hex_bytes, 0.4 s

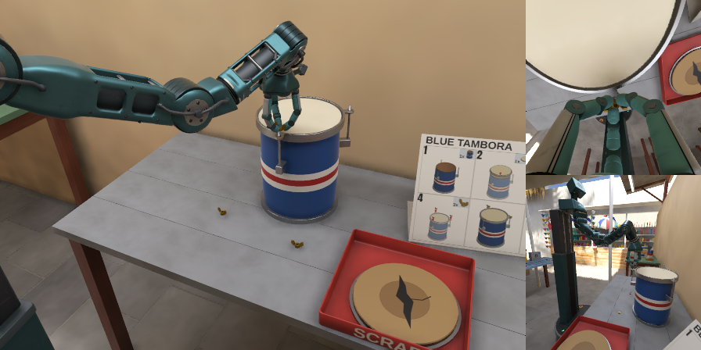R 23 495 978, 0 100 0, 29 0 -96, 8, tips 0 -9 152, 12 7 152, -12 7 152. Base. Camera 831, -2 55 83, 100 4 0

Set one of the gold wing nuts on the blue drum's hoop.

7EF7FE7F6800800800FFF8008008008007F37F3800800800800800800
